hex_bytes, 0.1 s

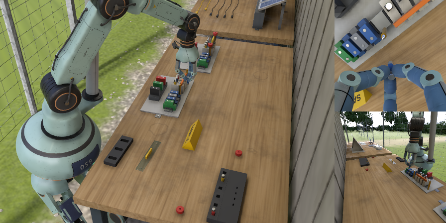R 87 806 1307, 4 100 -1, 99 -4 9, 5, tips 0 -9 146, 10 5 146, -9 5 146. Base. Camera 935, 0 60 80, 100 0 0

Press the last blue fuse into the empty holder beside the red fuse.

9388087E77FF7F677AFFF800800800800800800800800800800800800
